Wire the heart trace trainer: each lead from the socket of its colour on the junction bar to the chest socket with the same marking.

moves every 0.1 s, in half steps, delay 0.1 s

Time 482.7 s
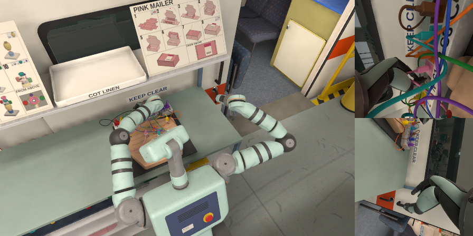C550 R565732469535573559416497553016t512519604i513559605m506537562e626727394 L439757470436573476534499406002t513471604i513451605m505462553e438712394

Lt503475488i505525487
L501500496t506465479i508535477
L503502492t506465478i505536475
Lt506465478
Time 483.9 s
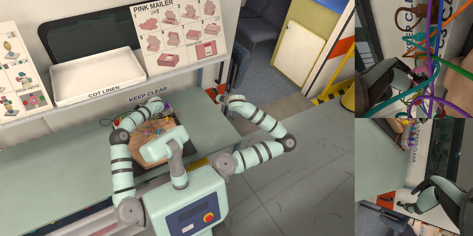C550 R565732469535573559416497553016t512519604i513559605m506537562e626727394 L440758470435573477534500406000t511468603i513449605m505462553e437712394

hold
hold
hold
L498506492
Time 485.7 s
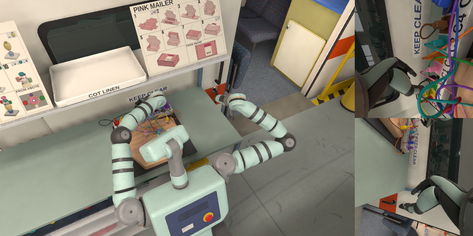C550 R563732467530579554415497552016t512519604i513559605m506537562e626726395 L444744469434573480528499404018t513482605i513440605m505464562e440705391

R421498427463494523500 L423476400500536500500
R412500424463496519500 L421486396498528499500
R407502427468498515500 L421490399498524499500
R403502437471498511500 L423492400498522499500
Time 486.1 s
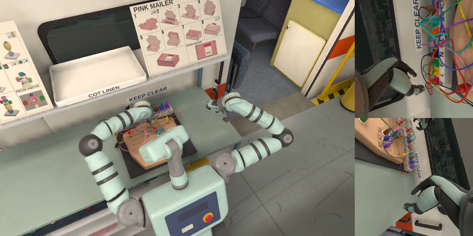C550 R547733451514594532413496550016t512519604i513559605m506537562e623723401 L430738450431573498502500400017t513481605i513441605m505464562e412695372

R393504447472498510500 L421492399498520499500
R386506454473500508500e427468593 L420492398498520499500
R386508462476500508500 L418494399498520499500
R385508466477500506500 L421492399497518501500
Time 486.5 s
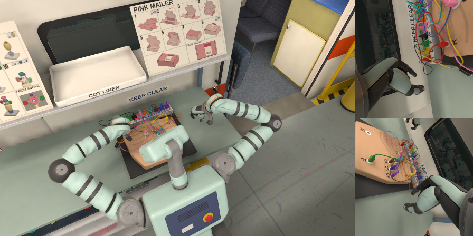C550 R521735438506599509413501550016t512519604i513559605m506537562e606714423 L411736427433573512483500402017t513481605i513441605m505464562e386703339

R384510468477502506500 L421492399497518501500
R385510471479502505500 L421492399498520499500
R385510471481502504500 L421492399498522499500
R384510472479502503500 L421492399498522499500
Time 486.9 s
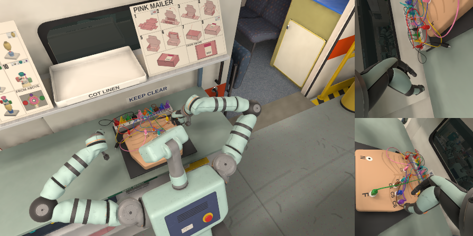C550 R496738431504600492414507550016t512519604i513559605m506537562e583709437 L395735405435573522468500405017t513481605i513441605m505464562e381718307

R385510473479504503500 L421490399498526499500
R385512473479504503500 L422488401498530499500e530572405
R385512473479504503500 L431486413500532500500e530558431
R386512476479504503500 L446488430500532500500
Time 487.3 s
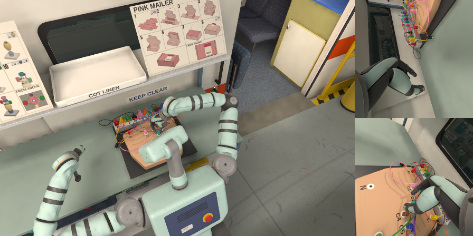C550 R473740425504597478415515551016t512519604i513559605m506537562e563707442 L380733387441573533451499413017t513481605i513441605m505464562e386730288

R384512482480504501500 L465490455499524502500
R384512489478506500500 L484492477500514500500
R385516499477508499500 L495496489500506500500
R386520512477508499500
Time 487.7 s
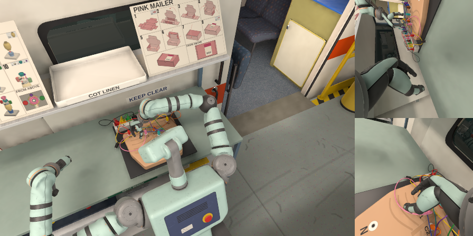C550 R447743420504592462417525550016t512519604i513559605m506537562e537709441 L371732377448573544436500423017t513481605i513441605m505464562e389737281

R391528530477508499500
R402540542478508497500
R427554545482508498500
R454558539486506500500
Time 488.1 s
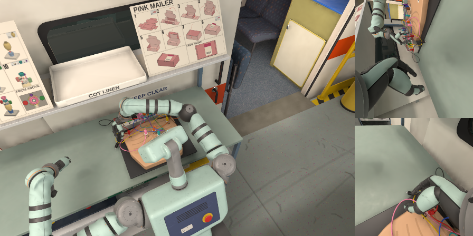C550 R423749425506584445421537549016t512519604i513559605m506537562e513719434 L371732376448573544435500424017t513481605i513441605m505464562e390737281

R478544526492504502500
R493526514
R500510507500502500500
R503502502
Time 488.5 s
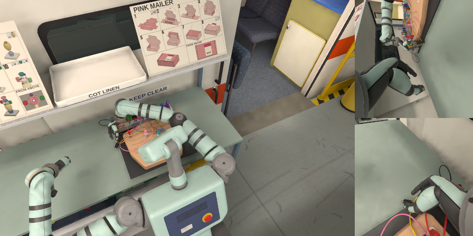C550 R415759430505579439423542548016t512519604i513559605m506537562e504727429 L371732376448573544435500424017t513481605i513441605m505464562e390737281

L503496499
hold
hold
hold
hold
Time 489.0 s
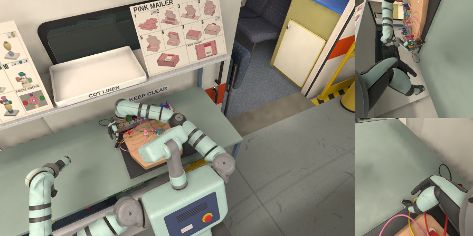C550 R415760431505579439423542548016t512519604i513559605m506537562e503727429 L371732376448573544435500424017t513481605i513441605m505464562e390737281

hold
R507496500
L506496499
R507496497
hold
L503496499
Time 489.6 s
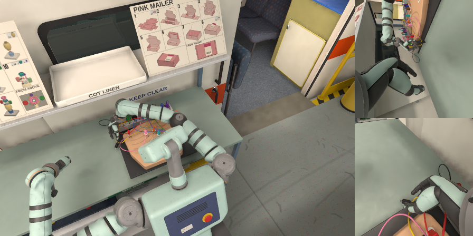C550 R416760431505579439423542548016t512519604i513559605m506537562e504727430 L371732376448573544435500424017t513481605i513441605m505464562e390737281

hold
R505506496501498503500
R506524494497496508500
R507534493497496508500
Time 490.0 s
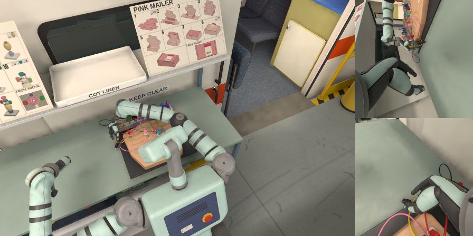C550 R416761430504579439422541548016t512519604i513559605m506537562e505728430 L371732376448573544435500424017t513481605i513441605m505464562e390737281

R506536494499498504500
R503532495
R503522495
R505516496
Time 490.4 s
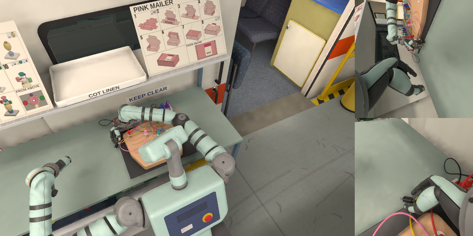C550 R416769429503579438420539546016t512519604i513559605m506537562e507733434 L371732377448573544435500424017t513481605i513441605m505464562e390737281

R504508498e497504498
R504502498e495500497
hold
R503498499
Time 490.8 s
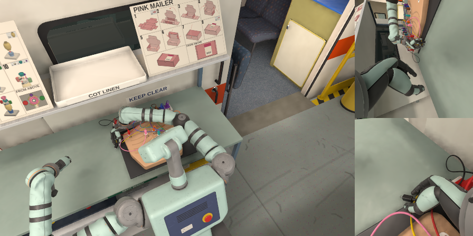C550 R416772429503579438420539546016t512519604i513559605m506537562e508734434 L371732377448573544435500424017t513481605i513441605m505464562e390737281

R503498499
hold
hold
R504498498499500512500
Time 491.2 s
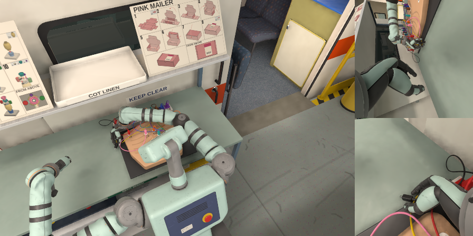C550 R416772429503579438420539546016t512519604i513559605m506537562e508734434 L371732377448573544435500424017t513481605i513441605m505464562e390737281

R502500497499500519500
R504500498498498513500
hold
hold
